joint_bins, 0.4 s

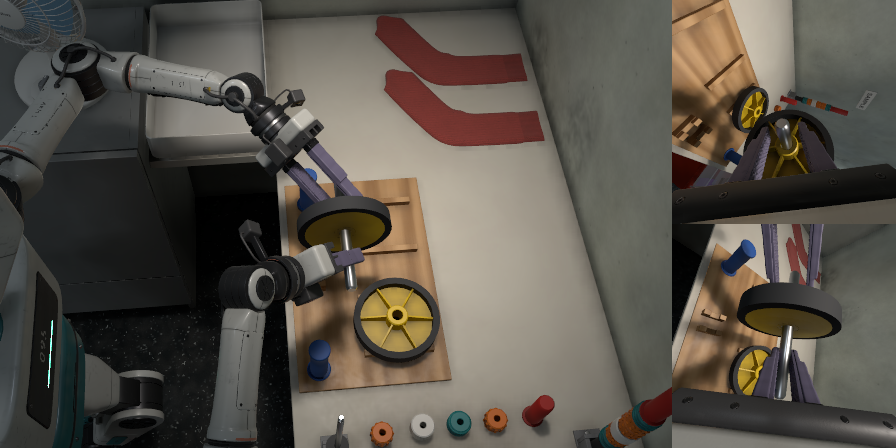R joints 86 5 -72 85 -131 71 -20, 602 138 219, 64 42 -64, 71 -2 70, 18. L joints 75 70 -70 95 -56 38 71, 607 246 217, 61 -69 -40, 54 -1 84, 48. Torso joints 291. Base. Camera 478 -386 1303, 9 48 -87, 99 -13 3

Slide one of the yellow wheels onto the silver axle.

128 128 128 128 128 128 128 0 128 127 128 127 128 129 127 0 128 128 128 128
